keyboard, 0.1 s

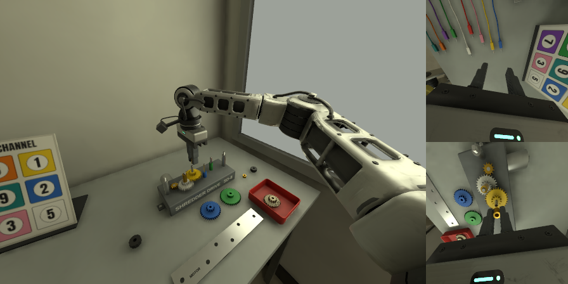R -68 283 409, 0 100 0, -61 0 79, 14. L -479 230 56, -1 100 -1, -24 0 97, 40. Base. Camera 413, 0 47 88, 100 0 0

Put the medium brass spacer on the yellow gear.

R> a1 f2 s1 x14
